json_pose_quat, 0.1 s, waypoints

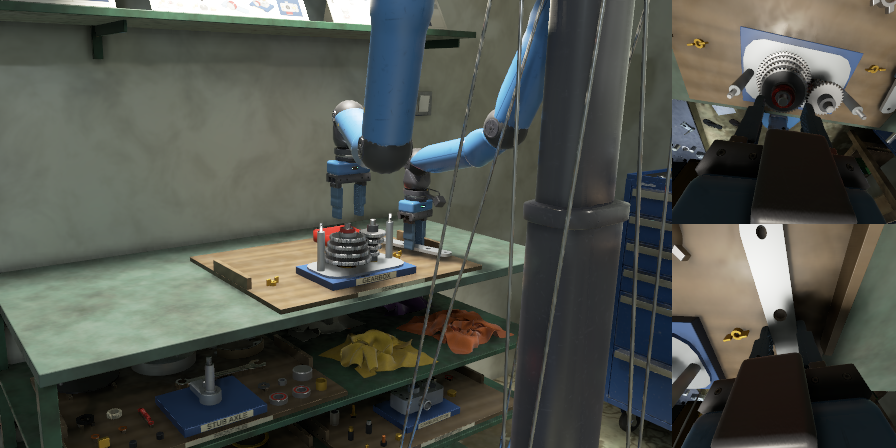R 531 -227 39, 0 1 -100, 22 -97 0, 35. L 463 46 170, 0 0 -100, 0 -100 0, 53. Base. Camera -764 936 483, 80 -56 -22, -57 -82 1
{"right": {"position": [0.531, -0.227, 0.039], "rotation": [0.003, -0.994, -0.112, 0.000], "gripper": 0.035}, "left": {"position": [0.463, 0.046, 0.170], "rotation": [0.000, 1.000, -0.001, -0.001], "gripper": 0.053}, "base": [0.000, 0.000, 0.000]}

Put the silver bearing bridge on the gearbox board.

{"right": {"position": [0.530, -0.227, 0.040], "rotation": [0.003, -0.993, -0.116, -0.001], "gripper": 0.000}, "left": {"position": [0.462, 0.047, 0.170], "rotation": [0.000, 1.000, 0.001, -0.002]}}
